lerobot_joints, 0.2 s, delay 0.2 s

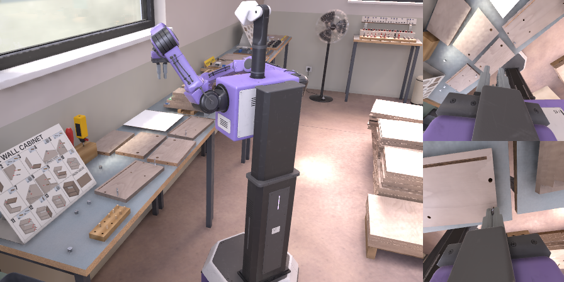R joints 104 -8 25 45 -5 -74 5, 634 -66 855, 0 0 -100, 67 -75 0, 5. L joints 170 31 19 99 -3 -99 39, 462 282 1171, 1 0 -100, -22 -98 0, 19. Torso joints 739. Base. Camera -1250 957 1663, 79 -44 -42, -48 -87 1
{"right_j1.pos": 103.6, "right_j2.pos": -8.1, "right_j3.pos": 25.1, "right_j4.pos": 44.9, "right_j5.pos": -4.9, "right_j6.pos": -73.5, "right_j7.pos": 5.2, "right_grip.pos": 5, "left_j1.pos": 169.8, "left_j2.pos": 31.4, "left_j3.pos": 19.5, "left_j4.pos": 99.1, "left_j5.pos": -3.1, "left_j6.pos": -98.9, "left_j7.pos": 39.0, "left_grip.pos": 20, "t1.pos": 739.5, "forward.pos": 0.0, "left.pos": 0.0, "turn_left.pos": 0.0}

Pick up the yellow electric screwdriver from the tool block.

{"right_j1.pos": 102.7, "right_j2.pos": -8.4, "right_j3.pos": 24.6, "right_j4.pos": 44.4, "right_j5.pos": -5.6, "right_j6.pos": -72.1, "right_j7.pos": 4.8, "right_grip.pos": 0, "left_j1.pos": 169.3, "left_j2.pos": 31.2, "left_j3.pos": 19.6, "left_j4.pos": 98.6, "left_j5.pos": -3.1, "left_j6.pos": -98.9, "left_j7.pos": 38.9, "left_grip.pos": 20, "t1.pos": 739.4, "forward.pos": 0.0, "left.pos": 0.0, "turn_left.pos": 0.0}
